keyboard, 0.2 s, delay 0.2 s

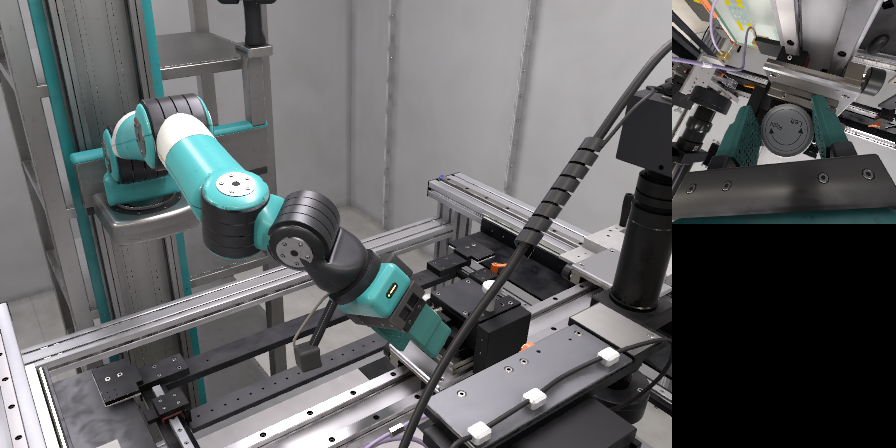R 92 441 568, 68 73 -1, -48 46 75, 53. Camera 1726, 0 46 89, 100 1 0

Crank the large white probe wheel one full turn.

> z16
